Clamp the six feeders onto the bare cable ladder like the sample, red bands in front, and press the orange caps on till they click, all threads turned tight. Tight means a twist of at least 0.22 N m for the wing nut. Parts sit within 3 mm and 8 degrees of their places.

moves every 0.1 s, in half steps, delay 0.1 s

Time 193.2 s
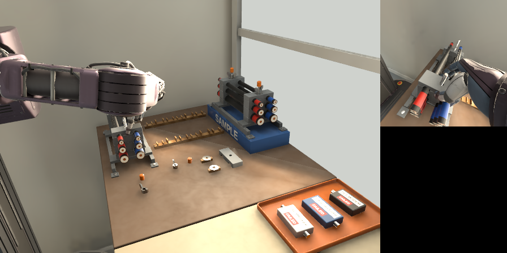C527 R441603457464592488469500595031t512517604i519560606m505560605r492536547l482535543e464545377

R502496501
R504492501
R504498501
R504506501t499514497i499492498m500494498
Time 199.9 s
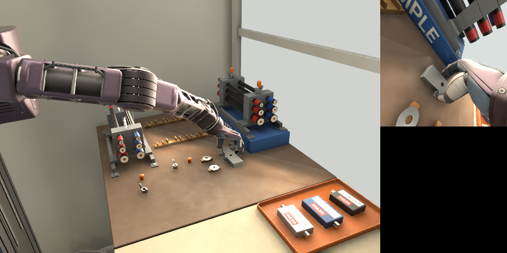C527 R524630450508598480593500537032t513517604i520561605m506561605r492534554l482533549e464553402

Rr500500498l500500498
Rr500500498l500500498
Ri499491498m500491498r500500498l500500498
hold
Rr500500498l500501498
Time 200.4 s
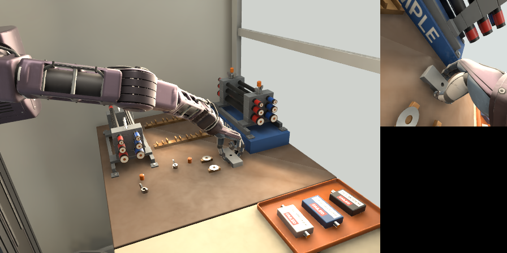C527 R524630450508598480593500537031t512517604i520560605m505560605r492533551l482533546e464553402

hold
R498494501
R496478501r500501499l500501499
R491456505500496500500
R475430514500490500500
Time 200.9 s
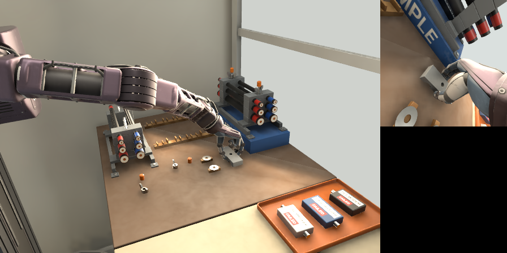C527 R524628450508598480593500537031t512517604i520560605m505560605r492534549l482534544e465552401

R455416524500482500500e509434466
R431422536498472501500t502519496r499501499
R413438546498464501500
R402456551498458501500
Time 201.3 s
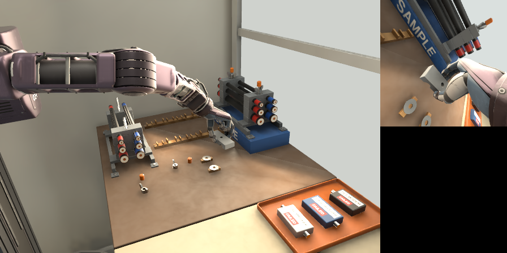C527 R514613455511598482587500550031t513517604i520560605m505560605r492535548l482535543e466541395

R399464552501456502500
R399466554501456502500e499470498
R399466554501456502500e499468511
R399468554500456500500
